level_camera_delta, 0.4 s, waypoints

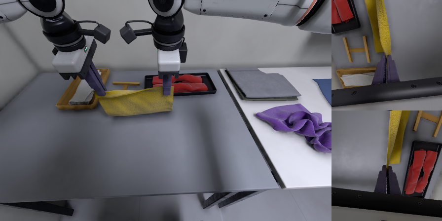R 3 288 350, -1 98 19, -4 -19 98, 4. L -212 288 347, -1 98 19, 3 20 -98, 5. Base. Head 0 48. Camera 467, 0 74 67, 100 0 0

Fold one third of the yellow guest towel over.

R500530470498500500502 L500530470498499500501 B500500500
